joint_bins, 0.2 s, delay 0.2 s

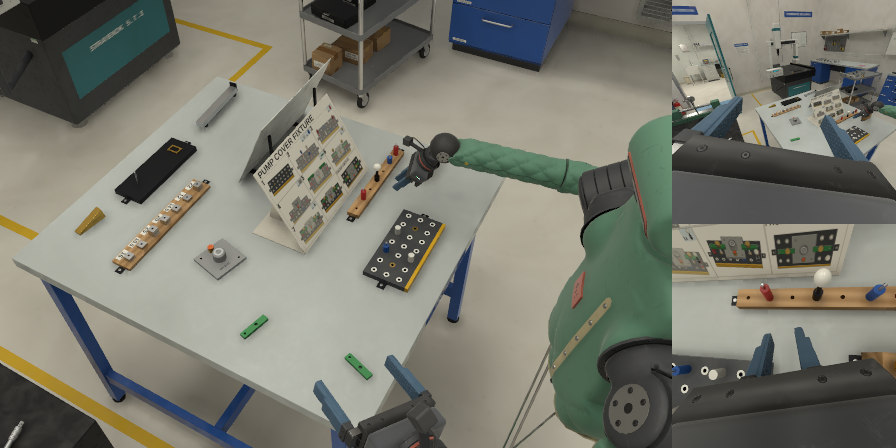R joints -30 44 31 112 -129 59 2, 536 -715 91, 61 -6 -79, -10 -99 -1, 30. L joints 30 45 22 142 -89 71 -9, 527 305 693, 65 -76 -7, -74 -61 -30, 110. Torso joints 887. Base. Camera 468 743 1491, 12 -66 -74, -99 -15 -3

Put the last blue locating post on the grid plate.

137 133 129 110 128 126 129 70 128 128 128 128 128 128 128 255 128 128 128 128
